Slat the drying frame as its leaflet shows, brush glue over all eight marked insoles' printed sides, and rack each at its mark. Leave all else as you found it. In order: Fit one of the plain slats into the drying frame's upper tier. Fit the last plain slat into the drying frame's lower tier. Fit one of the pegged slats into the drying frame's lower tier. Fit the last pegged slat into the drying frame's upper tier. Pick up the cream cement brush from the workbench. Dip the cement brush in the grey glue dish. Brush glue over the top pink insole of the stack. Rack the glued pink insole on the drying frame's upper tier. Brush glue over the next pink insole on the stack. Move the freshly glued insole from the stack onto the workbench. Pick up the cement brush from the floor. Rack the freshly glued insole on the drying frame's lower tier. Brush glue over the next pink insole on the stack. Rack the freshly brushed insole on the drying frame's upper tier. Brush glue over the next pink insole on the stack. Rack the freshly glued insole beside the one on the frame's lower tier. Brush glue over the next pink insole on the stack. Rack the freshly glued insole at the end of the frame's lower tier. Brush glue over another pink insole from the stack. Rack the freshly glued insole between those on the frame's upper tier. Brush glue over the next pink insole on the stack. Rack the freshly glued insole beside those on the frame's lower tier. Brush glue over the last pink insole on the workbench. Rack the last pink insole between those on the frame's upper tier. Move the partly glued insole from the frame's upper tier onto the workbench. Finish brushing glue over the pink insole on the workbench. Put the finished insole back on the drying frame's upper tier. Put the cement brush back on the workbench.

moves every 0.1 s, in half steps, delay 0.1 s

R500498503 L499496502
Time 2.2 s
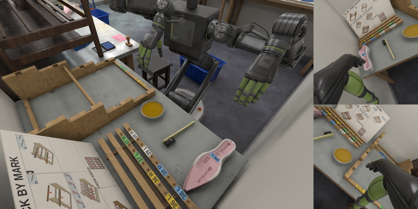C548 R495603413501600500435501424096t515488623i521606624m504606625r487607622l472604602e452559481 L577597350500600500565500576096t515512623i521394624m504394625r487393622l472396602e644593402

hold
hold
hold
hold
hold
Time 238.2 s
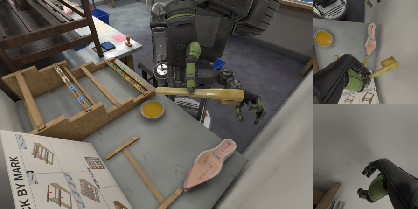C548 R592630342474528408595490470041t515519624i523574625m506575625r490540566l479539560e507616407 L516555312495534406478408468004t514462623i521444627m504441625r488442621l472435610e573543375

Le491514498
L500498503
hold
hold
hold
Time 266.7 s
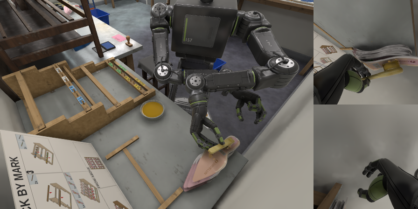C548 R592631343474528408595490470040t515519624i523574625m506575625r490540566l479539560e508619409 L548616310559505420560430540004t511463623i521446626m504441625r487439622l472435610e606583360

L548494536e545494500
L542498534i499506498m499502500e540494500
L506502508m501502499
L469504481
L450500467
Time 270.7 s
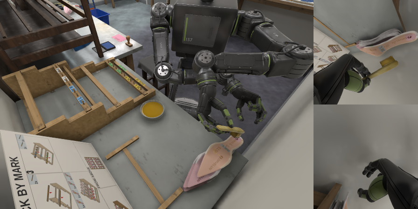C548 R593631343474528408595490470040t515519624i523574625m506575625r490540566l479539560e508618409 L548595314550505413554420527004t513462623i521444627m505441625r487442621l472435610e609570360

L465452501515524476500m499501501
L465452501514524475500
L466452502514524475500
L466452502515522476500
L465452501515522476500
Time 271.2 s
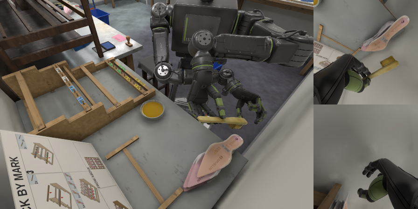C548 R593631343474528408595490470040t515519624i523574625m506575625r490540566l479539560e508618409 L538582313531508405537407504004t514462623i521444627m504441626r487442621l472435610e603560361

L465452501515524476500
L466452502515524476500
L467452501514524475500
L465452501514524475500
L465452501514522475500
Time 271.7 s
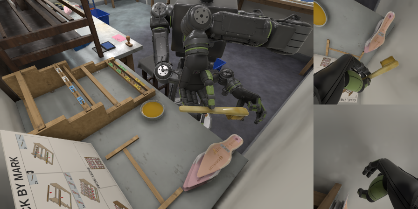C548 R593631343474528408595490470040t515519624i523574625m506575625r490540566l479539560e508618409 L528570313513518402512402484004t514462623i521444627m504441626r487442621l472435610e593551365

L465452501514522475500
L465450501515524476500
L466452499515524476500
L469456499511522478500e447466536
L476468500509516484500e458470533
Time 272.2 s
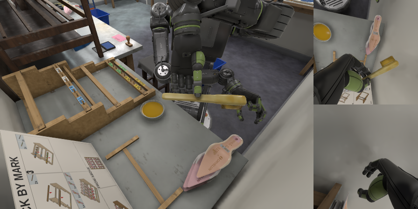C548 R593631343474528408595490470040t515519624i523574625m506575625r490540566l479539560e508618409 L519559312499530405485406470004t514462623i521444627m504441626r487442621l472435610e579542372

L485478502505510491500e472480523
L492488503502506494500
L496490502501504496500
L497492500
hold
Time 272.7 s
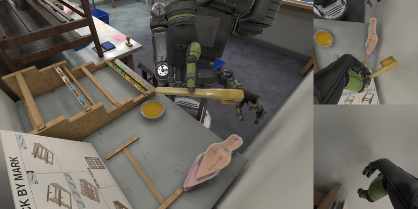C548 R593631343474528408595490470040t515519624i523574625m506575625r490540566l479539560e508618409 L516555312495534406478408468004t514462623i521444627m504441626r487442621l472435610e574539376

hold
hold
hold
hold
hold
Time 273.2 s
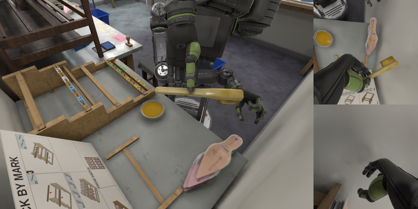C548 R593631343474528408595490470040t515519624i523574625m506575625r490540566l479539560e508618409 L516555312495533406478408468004t514462623i521444627m504441626r487442621l472435610e574539376

hold
hold
hold
hold
hold
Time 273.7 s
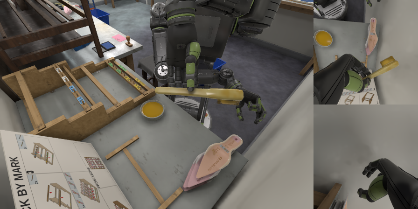C548 R593631343474528408595490470040t515519624i523574625m506575625r490540566l479539560e508618409 L516555312495533406478408468004t514462623i521444627m504441626r487442621l472435610e574539376

hold
hold
hold
hold
L499498504501500498500
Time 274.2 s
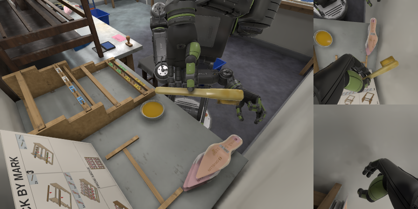C548 R593631343474528408595490470040t515519624i523574625m506575625r490540566l479539560e508618409 L516555312495533406478408468004t514462623i521444627m504441626r487442621l472435610e574539376

hold
hold
hold
hold
hold
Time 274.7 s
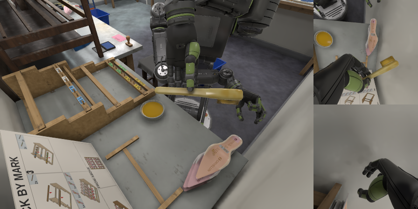C548 R593631343474528408595490470040t515519624i523574625m506575625r490540566l479539560e508618409 L516556312495534406478408468004t514462623i521444627m504441626r487442621l472435610e574539377

hold
hold
hold
hold
hold
